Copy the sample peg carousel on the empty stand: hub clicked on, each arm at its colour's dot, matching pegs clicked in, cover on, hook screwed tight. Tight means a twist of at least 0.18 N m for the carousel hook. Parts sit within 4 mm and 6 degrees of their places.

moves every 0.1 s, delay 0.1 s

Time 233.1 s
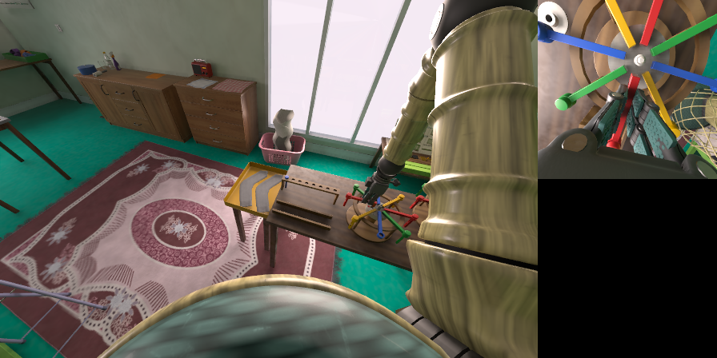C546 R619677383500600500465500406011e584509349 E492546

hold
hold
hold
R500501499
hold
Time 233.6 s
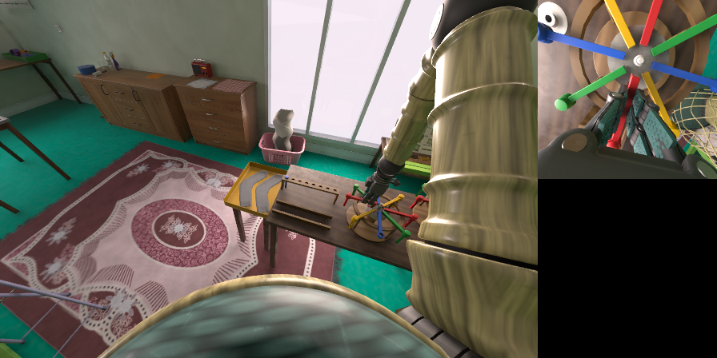C546 R619677383500600500465500406011e584509349 E492546

hold
hold
R498502501
R497505501500499500500
R498507501
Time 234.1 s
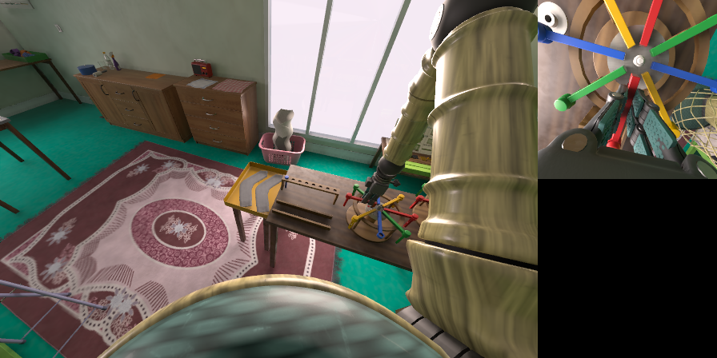C546 R619677383500600500465500406011e584510350 E492546

R499508500
R499511500
R499514500
R500513500
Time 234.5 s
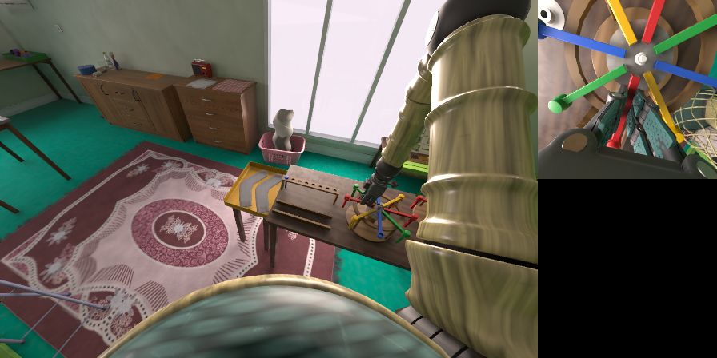C546 R618681383500600500466500406011e585513351 E492546

R500509500
R499505500
hold
hold
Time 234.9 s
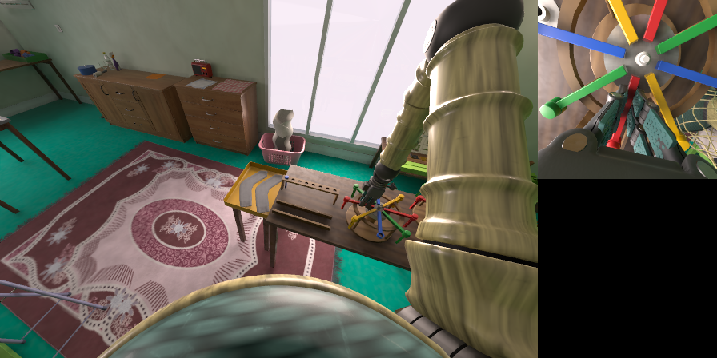C546 R619684383500600500466500406011e586515352 E492546

R499505500500500500519
hold
hold
hold
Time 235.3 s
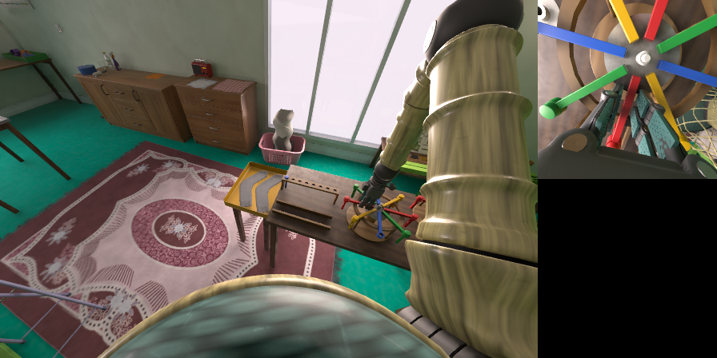C546 R618684383500600500466500406030e586515352 E492546

hold
hold
R500497500500500501507
R499490500
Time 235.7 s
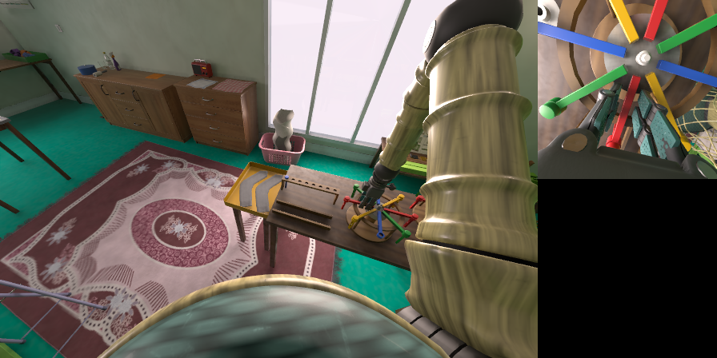C546 R618684383500600500466501406030e586515352 E492546

R497480500500500500500
R493475501
R480480506
R469490511
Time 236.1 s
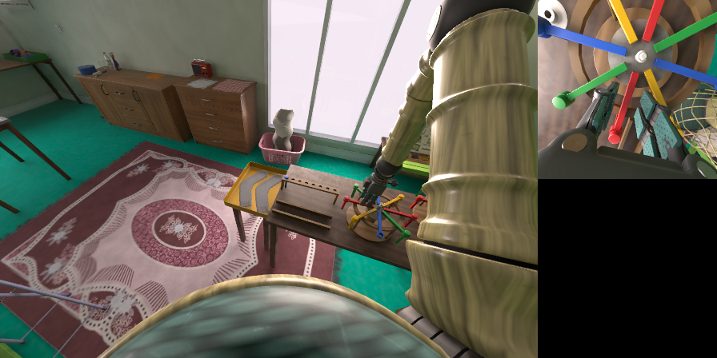C546 R617678383500600500466500406038e582509349 E492546

R464498513
R464502513
R472502509
R482501506
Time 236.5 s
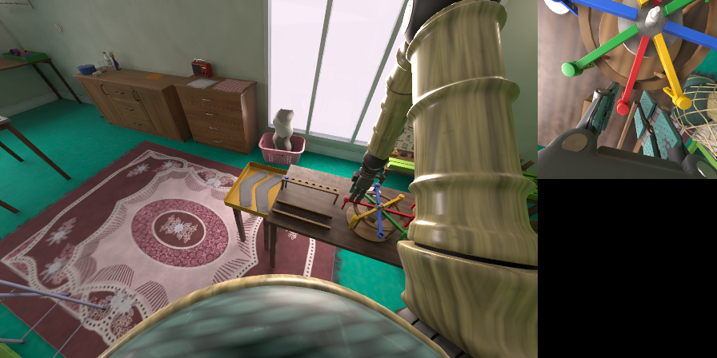C546 R603674389500600500466500406038e569507351 E492546

R492502503
R498504501
hold
hold
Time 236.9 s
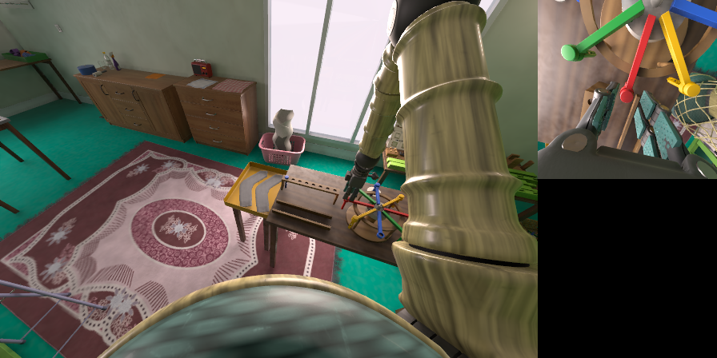C546 R598675390500600500466500406038e565508352 E492546

hold
hold
hold
R500507500
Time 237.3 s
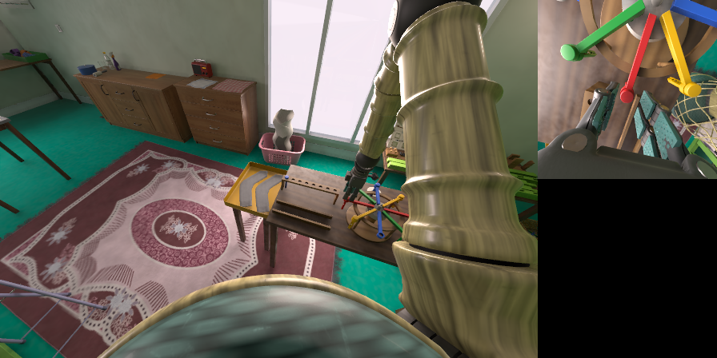C546 R598675391500600500466500406038e566508352 E492546

R500512500500501500500
R500513500
R500511500
R499507500
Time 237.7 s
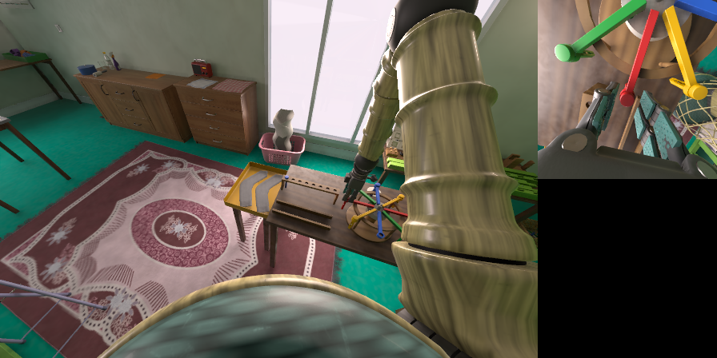C546 R598678391500600500465500406038e567511354 E492546

hold
hold
R500500499500500500462
hold
